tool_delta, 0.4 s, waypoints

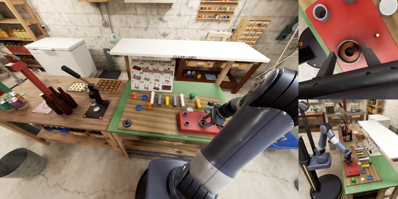R 378 603 353, -32 94 13, 37 0 93, 60. Base. Camera 703, 0 73 68, 100 0 0

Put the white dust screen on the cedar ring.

R512522462499495516506 B500500500
